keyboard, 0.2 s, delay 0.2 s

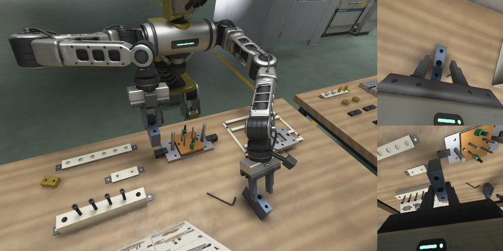R -80 434 439, 8 97 -24, 94 1 35, 28. L 264 544 279, 22 87 -45, -89 0 -45, 50. Base. Camera 627, 5 70 71, 100 -8 0

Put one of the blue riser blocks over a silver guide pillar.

R> d19 f8 w13 q1 x28
